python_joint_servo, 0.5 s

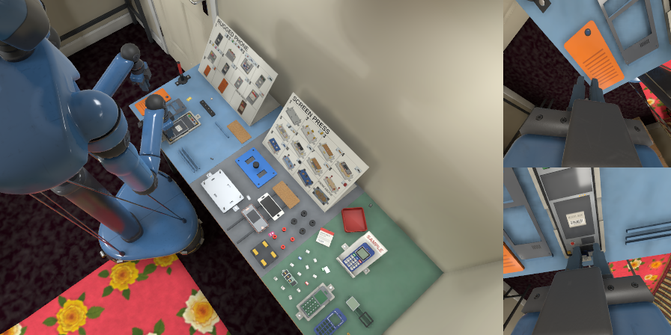R joints -49 -3 108 -2 -104 48, 325 34 43, 0 -1 -100, 1 -100 1, 23. L joints 13 -12 125 0 -112 -59, 366 275 91, 0 0 -100, -73 -69 0, 13. Torso joints 748. Base. Camera 147 -804 1407, 25 32 -92, 79 -61 0
right.servo_j([-0.857, -0.054, 1.878, -0.028, -1.817, 0.842])
right.gripper.move(0.023)
left.servo_j([0.219, -0.217, 2.189, 0.001, -1.948, -1.034])
left.gripper.move(0.013)
torso.move(0.748)
base.move(0.000, 0.000, 0.000)

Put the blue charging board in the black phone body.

right.servo_j([-0.856, -0.057, 1.853, -0.024, -1.785, 0.842])
right.gripper.move(0.022)
left.servo_j([0.219, -0.217, 2.190, 0.001, -1.949, -1.033])
